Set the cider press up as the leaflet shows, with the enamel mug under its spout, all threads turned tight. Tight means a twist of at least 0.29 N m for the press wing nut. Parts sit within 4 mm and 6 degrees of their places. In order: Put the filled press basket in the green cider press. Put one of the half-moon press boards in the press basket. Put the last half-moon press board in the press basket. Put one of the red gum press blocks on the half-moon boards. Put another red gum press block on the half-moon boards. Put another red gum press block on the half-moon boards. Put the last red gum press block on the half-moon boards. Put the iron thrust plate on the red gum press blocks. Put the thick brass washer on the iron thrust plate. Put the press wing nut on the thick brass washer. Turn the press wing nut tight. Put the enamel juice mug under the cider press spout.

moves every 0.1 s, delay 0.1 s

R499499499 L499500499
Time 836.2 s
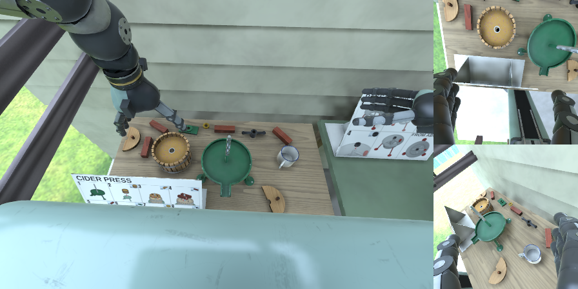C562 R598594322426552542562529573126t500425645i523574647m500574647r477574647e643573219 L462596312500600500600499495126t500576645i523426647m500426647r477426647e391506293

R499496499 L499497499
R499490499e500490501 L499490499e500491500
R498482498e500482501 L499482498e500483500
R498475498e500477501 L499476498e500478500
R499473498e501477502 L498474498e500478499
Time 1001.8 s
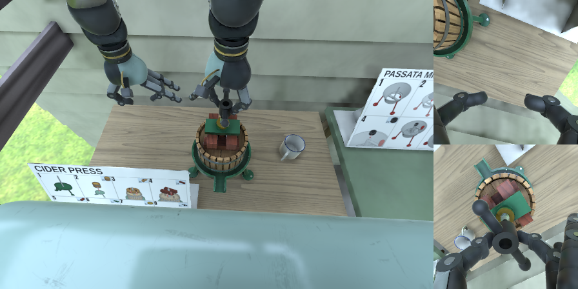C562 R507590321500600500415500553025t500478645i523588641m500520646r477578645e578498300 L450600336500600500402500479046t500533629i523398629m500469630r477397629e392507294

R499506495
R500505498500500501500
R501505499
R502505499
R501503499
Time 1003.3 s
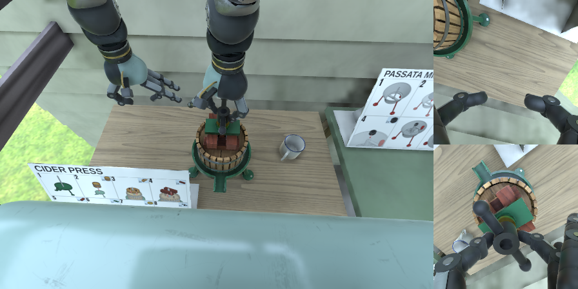C562 R507595320499600501415499553030t500475645i523588641m500523646r477578645e577501302 L450600336500600500402500479046t500533629i523398629m500469630r477397629e392507294

Rt500489500i500506496m500511500r500516491
Rt500488500i500511491m500511500r500517490
Rt500488500i500509493m500511500r500515490
R499499499t500488500i500508493m500511500r500510493
R491498502t500488500i500505495m500511500r500507494
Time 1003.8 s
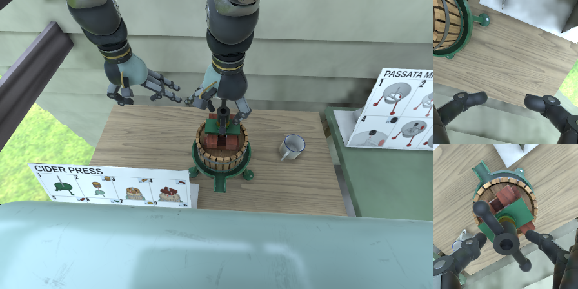C562 R507595320499600501415499553058t500462645i523598633m500537646r477597634e577501302 L450600336500600500402500479046t500533629i523398629m500469630r477397629e392507294

R483498504500500499500t500487500m500511500e478497502
R479498505t500487500m500511500
R480498503t500487500i500502499m500512500
R483499497500500500500t500488500i500501500m500512500r500502498
R482499493t500487500i500499501m500512500
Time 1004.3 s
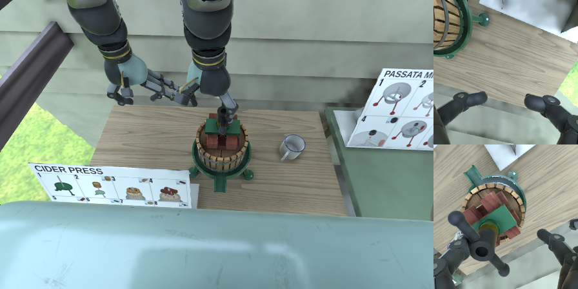C562 R498594322501600501416500553094t500442645i523602630m500554647r477598633e568500303 L450600336500600500402500479046t500533629i523399631m500469630r477397629e392507294

R474499495t500489500i500502498m500511500r500502498 Li500497497
R468499501t500486499m500511500
R469500512t500488498m500510500 Li500499499
R476500522t500495500m500505500e471503499
R488500532t500502502m500513497e479503499 Li500497498
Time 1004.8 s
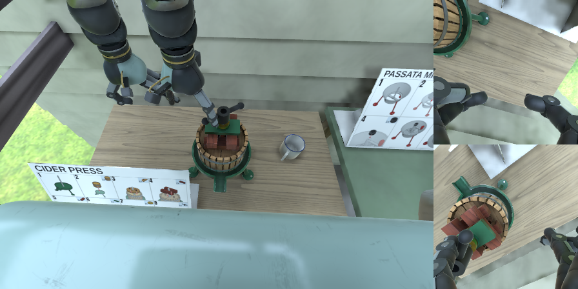C562 R484594324501600500415501553121t500422643i523601630m500560650r477596635e555501304 L449600337499600500403499478046t500533629i523403634m500469630r477397629e392507294

R500500538t500506503m500520494r500506495e487505501
R513500541t500507503i500506495m500528491r500508493
R525500541t500506503i500509492m500533488r500510492
R499499496500502500500t500505502i500511491m500536486r500511491 L500499498501501500500i500493494m500498500
Ri500509493m500539484r500510491 Li500494495
